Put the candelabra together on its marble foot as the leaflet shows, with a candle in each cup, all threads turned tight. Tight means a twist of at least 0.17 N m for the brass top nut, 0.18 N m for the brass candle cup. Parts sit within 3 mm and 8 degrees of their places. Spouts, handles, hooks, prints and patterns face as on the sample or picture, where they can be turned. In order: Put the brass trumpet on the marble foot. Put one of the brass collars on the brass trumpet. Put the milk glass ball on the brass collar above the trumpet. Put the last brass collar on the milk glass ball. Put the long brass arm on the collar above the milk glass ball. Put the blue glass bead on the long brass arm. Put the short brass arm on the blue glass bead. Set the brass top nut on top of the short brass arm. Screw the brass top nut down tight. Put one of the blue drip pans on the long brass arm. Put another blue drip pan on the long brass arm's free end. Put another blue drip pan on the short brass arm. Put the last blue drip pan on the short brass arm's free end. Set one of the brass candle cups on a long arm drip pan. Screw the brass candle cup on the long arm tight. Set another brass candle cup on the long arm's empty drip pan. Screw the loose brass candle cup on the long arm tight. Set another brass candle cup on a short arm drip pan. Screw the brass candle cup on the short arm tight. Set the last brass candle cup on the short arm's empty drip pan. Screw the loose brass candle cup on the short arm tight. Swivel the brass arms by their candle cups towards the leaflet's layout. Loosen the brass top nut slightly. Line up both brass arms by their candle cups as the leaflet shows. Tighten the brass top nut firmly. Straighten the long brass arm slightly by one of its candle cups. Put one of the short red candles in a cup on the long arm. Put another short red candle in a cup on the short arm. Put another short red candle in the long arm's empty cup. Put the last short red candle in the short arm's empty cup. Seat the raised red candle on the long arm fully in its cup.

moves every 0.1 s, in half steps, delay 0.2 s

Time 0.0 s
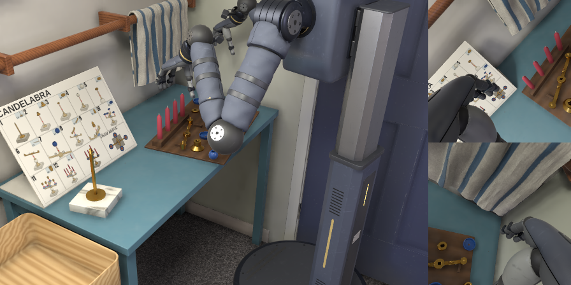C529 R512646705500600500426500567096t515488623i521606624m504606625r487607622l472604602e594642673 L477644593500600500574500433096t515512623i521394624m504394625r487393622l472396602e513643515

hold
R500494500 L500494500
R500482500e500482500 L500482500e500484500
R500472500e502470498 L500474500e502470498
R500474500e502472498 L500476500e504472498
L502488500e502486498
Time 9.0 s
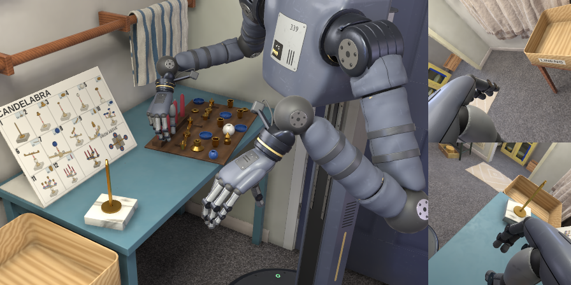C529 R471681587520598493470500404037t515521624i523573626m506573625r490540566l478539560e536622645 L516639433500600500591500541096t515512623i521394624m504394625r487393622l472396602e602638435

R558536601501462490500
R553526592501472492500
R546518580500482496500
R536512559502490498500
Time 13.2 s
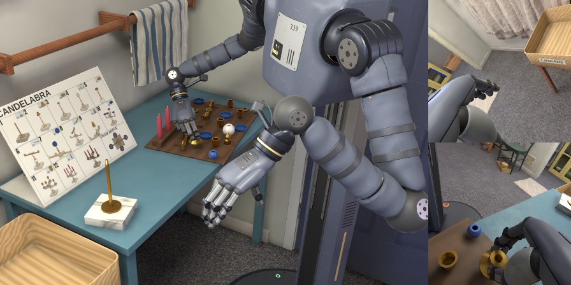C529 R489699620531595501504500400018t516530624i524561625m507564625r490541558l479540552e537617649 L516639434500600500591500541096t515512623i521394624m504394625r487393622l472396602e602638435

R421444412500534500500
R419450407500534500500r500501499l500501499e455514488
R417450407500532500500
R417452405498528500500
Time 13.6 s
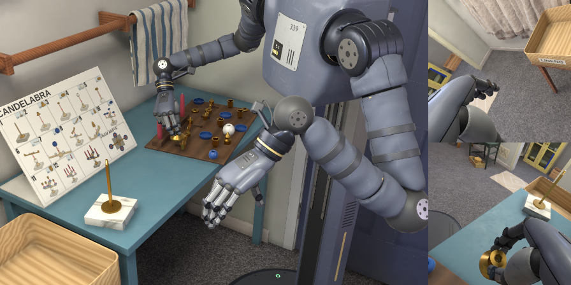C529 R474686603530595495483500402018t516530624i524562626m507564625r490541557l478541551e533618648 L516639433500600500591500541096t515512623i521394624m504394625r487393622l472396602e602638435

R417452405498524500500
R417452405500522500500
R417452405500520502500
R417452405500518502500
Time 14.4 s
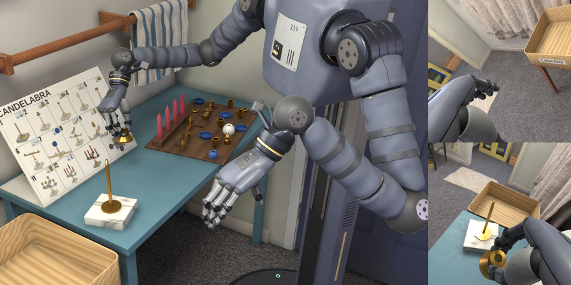C529 R435664558528595484449501414018t516530624i524562626m507564625r490542556l478542551e501625631 L516639433500600500591500541096t515512623i521394624m504394625r487393622l472396602e602638435

R439462429500510502500
R456472448
R472480468500502502500
R489490487
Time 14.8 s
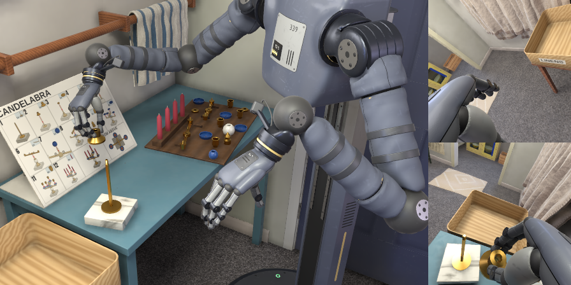C529 R419655541526595483443501418018t516530624i524562626m507564625r490542556l478542551e485626614 L515639433500600500591500541096t515512623i521394624m504394625r487393622l472396602e602638435

R498496498
hold
hold
R509498493
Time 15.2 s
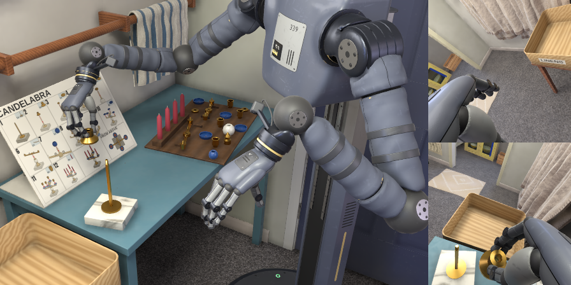C529 R417654538526595483442501418018t516530624i524562626m507564625r490542556l478542551e481625610 L516639433500600500591500541096t515512623i521394624m504394625r487393622l472396602e602638435

R517498483
R526498476t503521493r500501499
R530496472
R533498468
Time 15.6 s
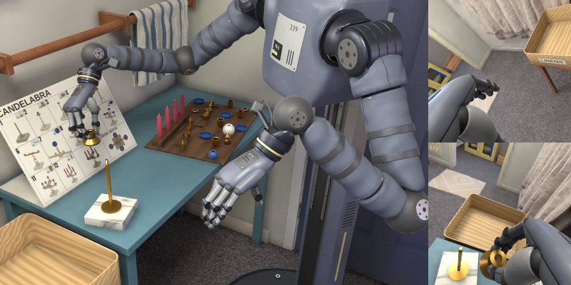C529 R419654535525595483442500418018t516530624i524562626m507564625r490542556l478542551e482625609 L515639433500600500591500541096t515512623i521394624m504394625r487393622l472396602e602638435

R533500468
R533498468
R530496470
R526498474e511514489
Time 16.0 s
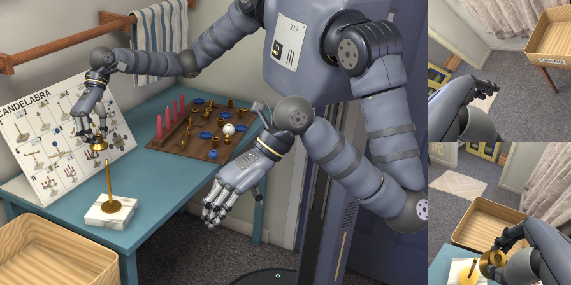C529 R426654529525595483442500418018t516530624i524562626m507564625r490543556l478542551e484628609 L516639433500600500591500541096t515512623i521394624m504394625r487393622l472396602e602638435

R520498481
R511498491
hold
hold
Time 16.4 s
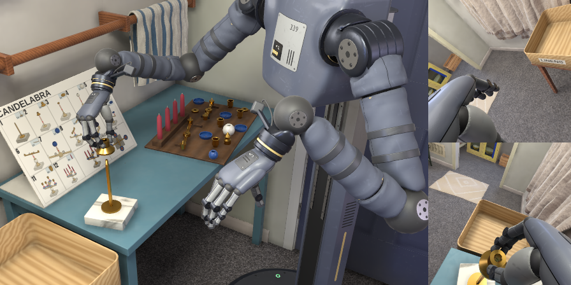C529 R431654523525595483442500418018t516530624i524562626m507564625r490543556l478542551e486630606 L516639433500600500591500541096t515512623i521394624m504394625r487393622l472396602e602638435

R500498500
R500500500
R500510500
R500522500500500502500
R500528500
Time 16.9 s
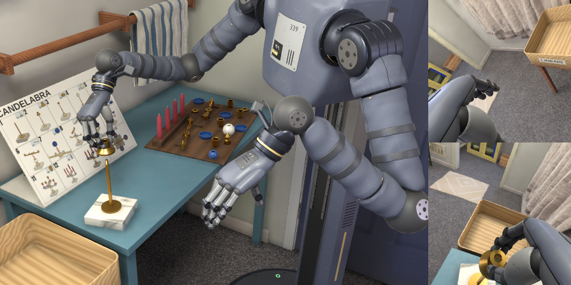C529 R431654523525595482442500418018t516530624i524562626m507564625r490543556l478542551e486630606 L516639433500600500591500541096t515512623i521394624m504394625r487393622l472396602e602638435

R500528500
R500528500
R500528500
R500540500
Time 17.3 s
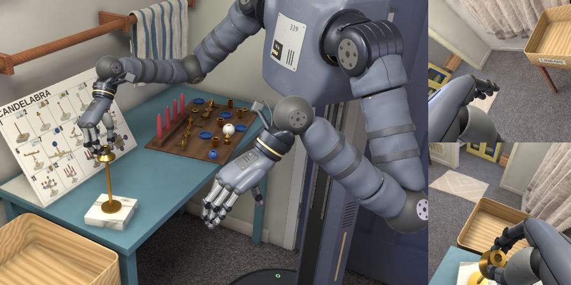C529 R431660523525595482442500418018t516530624i524562626m507564625r490543555l478542551e488632606 L516639433500600500591500541096t515512623i521394624m504394625r487393622l472396602e602638435

R502556500
R502564500
R500564502
R500564500
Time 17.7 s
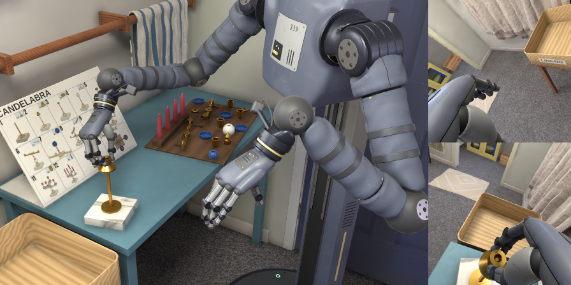C529 R431669523525595482442500418018t516530624i524562626m507564625r490543555l478542551e490634605 L516639433500600500591500541096t515512623i521394624m504394625r487393622l472396602e602638435

R500564500
R500564500
R500564500
R502558500
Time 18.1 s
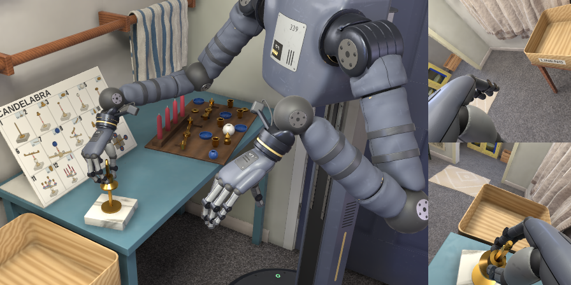C529 R431684523525595482442500418018t516530624i524562626m507564625r490543555l478542551e493637603 L516639433500600500591500541096t515512623i521394624m504394625r487393622l472396602e602638435

R502550500
R500534500
R500518500
R500506500
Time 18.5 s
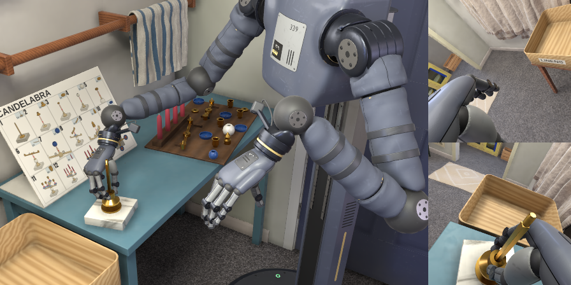C529 R431698523525595482442500418018t517530624i524562626m507564625r490543555l478542551e494639599 L516639433500600500591500541096t515512623i521394624m504394625r487393622l472396602e602638435

R500500502500502500500
hold
hold
R500500500t501516495i499492497m499492497
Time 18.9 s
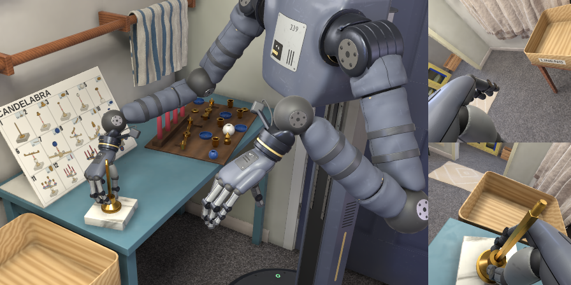C529 R431700523525595482442500419018t517530624i524562626m507564625r490543555l478542551e495639598 L516639433500600500591500541096t515512623i521394624m504394625r487393622l472396602e602638435

Rt500506499i500497499m500497499
Rt500499500i500501500m500501500
Rt500498500i500502500m500502500
Rt500497500i499503500m500503500
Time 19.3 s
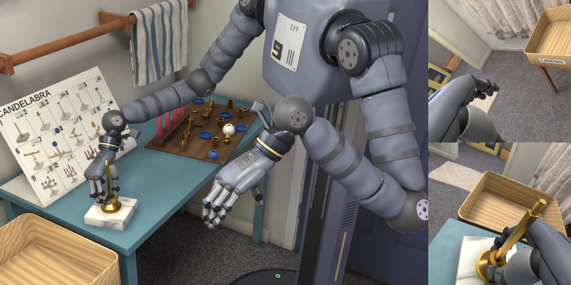C529 R431700523524595482442500419019t516529624i524562626m507564625r490543555l478542551e495639598 L516639433500600500591500541096t515512623i521394624m504394625r487393622l472396602e602638435

Rt500496500i500504500m500504500
Rt499492500i500510500m500507500r500498504l500498504
Rt499495500i500508500r500499503l500499503
Rt499497500r500498507l501498505
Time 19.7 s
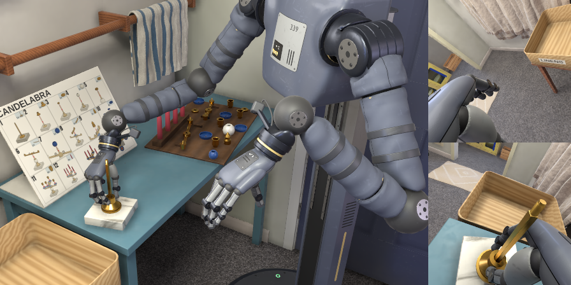C529 R431700523524595482442500419026t516526625i524565626m507568625r490543555l478542551e495639598 L516639433500600500591500541096t515512623i521394624m504394625r487393622l472396602e602638435

Rr500499504
Rl500500502
Rr500500502l500500502
Rr500500502
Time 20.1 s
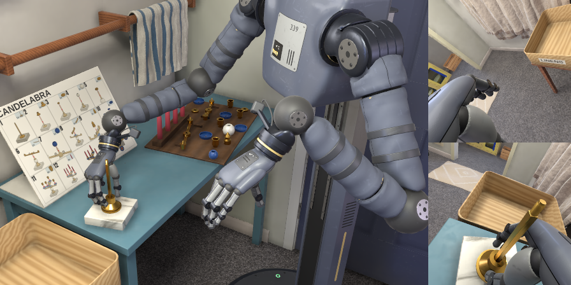C529 R431700523524595482442500419038t515521625i524573626m507573625r490540562l479539556e495639598 L516639433500600500591500541096t515512623i521394624m504394625r487393622l472396602e602638435

R500498500r500500502
Rr500500502l500500502
R500498500r500500502
R500498502l501500501
R491498507l501500501
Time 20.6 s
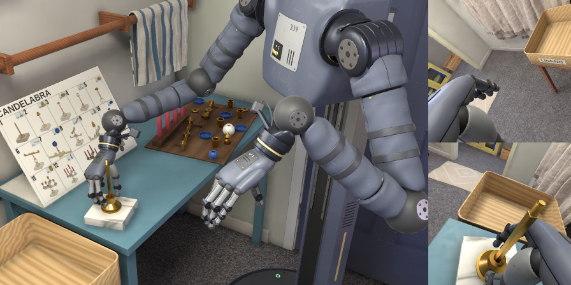C529 R431700523524595482442500419038t515520625i524573626m507573625r490540565l478539558e495639598 L516639433500600500591500541096t515512623i521394624m504394625r487393622l472396602e602638435

R481496515
R466494523
R458494529
R464496525
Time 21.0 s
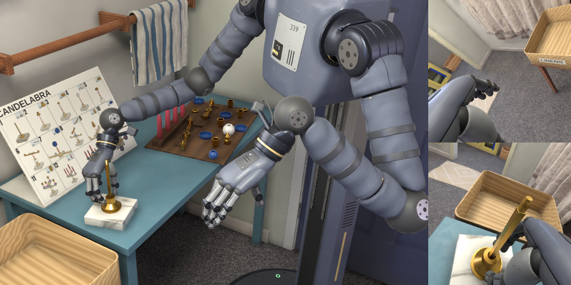C529 R428699526524595482442500419038t515520625i524573626m507573625r490540566l479539560e494639598 L516639433500600500591500541096t515512623i521394624m504394625r487393622l472396602e602638435

R475496518
R487498509
hold
hold
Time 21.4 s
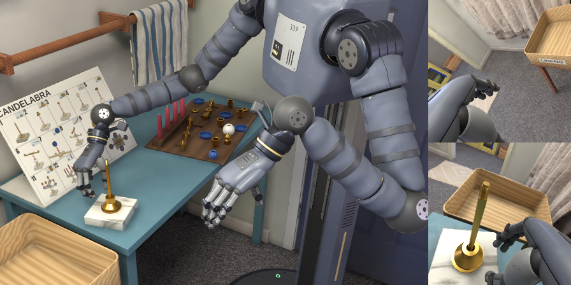C529 R421699531525595482442500419038t515520625i524573626m507573625r490540566l479539560e489636597 L516639433500600500591500541096t515512623i521394624m504394625r487393622l472396602e602638435

hold
Rt500497501i499505501m499496498
Rt500487502i497515502m498483487
Rt500476500i494524500m499471467
Rt500473498i493525497m500477459
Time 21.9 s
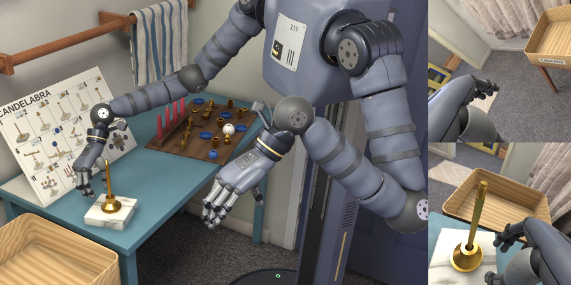C529 R421699531524595482442500419040t515518625i523577626m506570624r490540566l479539560e489636597 L516639433500600500591500541096t515512623i521394624m504394625r487393622l472396602e602638435

Rt500480497i494517496m501489466
Rm501498485
Ri499502499m501499494
Rm500500497
